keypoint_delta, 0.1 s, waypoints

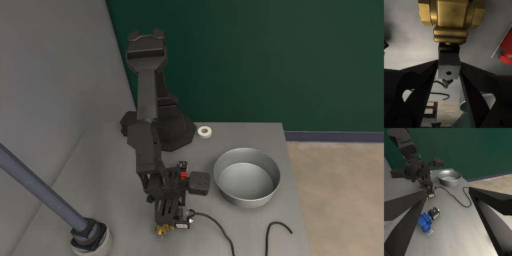R -94 469 121, 44 24 87, 90 -8 -43, 66. L -77 630 369, 26 97 0, 9 -3 100, 30. Camera 698, -5 66 75, 100 8 0

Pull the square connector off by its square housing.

R500500500 L500499501499500487502499512
